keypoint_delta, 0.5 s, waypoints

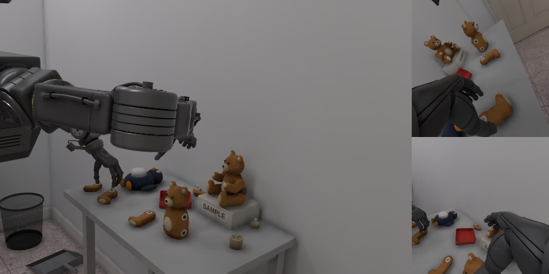R -81 300 984, -38 87 32, 46 -12 88, 81, tips 13 -22 96, 18 101 97, 3 102 98, -11 102 95, -24 98 78. L -313 496 1211, 0 100 0, -94 0 33, 52, tips 13 -7 105, 18 -71 106, 3 -72 105, -11 -73 102, -23 -71 93. Base. Camera 562, 2 25 97, 100 -6 0

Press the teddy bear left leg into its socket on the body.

R500500500500500501500500500t500499500i500501500m499500500r500499501l499501499 L499543498504500500495500503t500499500i500501500m500501500r500502500l499497499 B500500500
